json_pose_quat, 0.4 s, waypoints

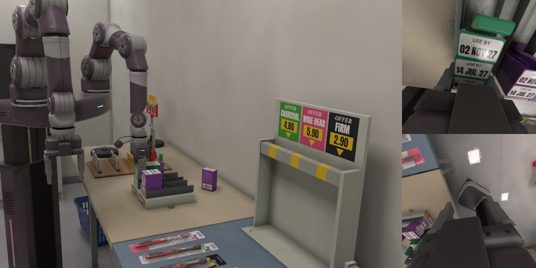R 280 -320 196, 0 1 -100, -74 -67 -1, 79. L 318 78 91, 1 0 -100, 68 -73 1, 60. Base. Camera 978 -1197 570, -30 93 -21, 95 31 3
{"right": {"position": [0.280, -0.320, 0.196], "rotation": [0.004, -0.914, 0.405, 0.003], "gripper": 0.079}, "left": {"position": [0.318, 0.078, 0.091], "rotation": [0.002, 0.930, 0.368, 0.005], "gripper": 0.060}, "base": [0.000, 0.000, 0.000]}

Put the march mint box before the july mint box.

{"right": {"position": [0.280, -0.319, 0.196]}, "left": {"position": [0.319, 0.078, 0.089], "rotation": [0.001, 0.930, 0.368, 0.004], "gripper": 0.079}, "base": [0.000, 0.000, -0.001]}
